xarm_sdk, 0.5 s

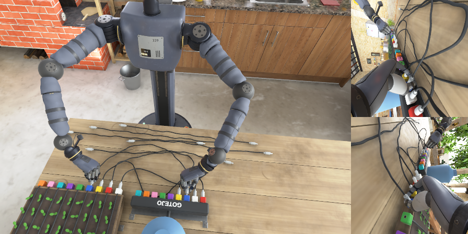R 672 -188 48, 52 2 -85, -5 100 0, 1, tips 15 36 124, 16 58 125, 6 45 64, -10 43 57, -22 42 52. L 652 255 42, 59 0 -80, 0 100 0, 0, tips 17 -37 124, 20 -58 125, 7 -45 63, -10 -43 56, -22 -42 51. Base. Camera 971 241 990, -61 -8 -79, -14 99 1
right.set_servo_cartesian([671.8, -188.4, 47.6, -179.9, 31.5, -177.3])
right.set_gripper_position(7)
right.move_thumb(15.0, 35.5, 124.2)
right.move_index(15.8, 57.8, 125.4)
right.move_middle(6.3, 44.9, 63.6)
right.move_ring(-9.8, 42.6, 56.8)
right.move_little(-22.1, 41.8, 51.5)
left.set_servo_cartesian([652.0, 255.0, 42.3, -179.8, 36.5, -179.9])
left.set_gripper_position(0)
left.move_thumb(17.5, -36.7, 123.6)
left.move_index(19.9, -58.0, 124.6)
left.move_middle(6.7, -44.5, 62.8)
left.move_ring(-9.9, -43.3, 56.0)
left.move_little(-21.7, -41.5, 50.9)
base.move(0.0, 0.0, 0.0)

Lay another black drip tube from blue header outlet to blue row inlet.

right.set_servo_cartesian([684.9, -188.9, 47.3, -179.8, 31.6, -177.4])
right.set_gripper_position(5)
right.move_thumb(17.0, 62.5, 113.2)
right.move_index(20.8, 31.8, 113.3)
right.move_middle(6.3, 45.2, 63.5)
right.move_ring(-9.9, 42.6, 56.5)
right.move_little(-21.8, 41.7, 52.0)
left.set_servo_cartesian([663.1, 254.9, 42.0, -179.8, 36.5, -179.9])
left.move_thumb(18.4, -59.6, 114.0)
left.move_index(19.8, -35.1, 113.5)
left.move_middle(6.8, -44.5, 62.7)
left.move_ring(-10.0, -43.5, 55.8)
left.move_little(-21.4, -41.2, 50.8)
base.move(-0.2, 0.0, 0.0)
